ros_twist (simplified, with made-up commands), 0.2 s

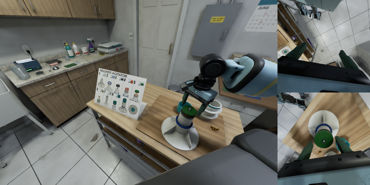R 342 -362 233, 1 0 -100, 99 16 1, 75. L 227 286 424, 0 0 -100, 0 100 0, 110. Base. Head -17 37. Camera 116 -26 562, 76 -24 -60, -30 -96 0

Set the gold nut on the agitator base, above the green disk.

right_twist: {linear: {x: -0.023, y: -0.093, z: 0.130}, angular: {x: 0.02, y: -0.01, z: 0.36}}
right_gripper: {position: 0.075}
left_twist: {linear: {x: 0.000, y: 0.000, z: 0.000}, angular: {x: 0.00, y: 0.00, z: 0.00}}
left_gripper: {position: 0.110}
cmd_vel: {linear: {x: 0.000, y: 0.000}, angular: {z: 0.00}}
head: {pan: 0.00, tilt: 0.00}
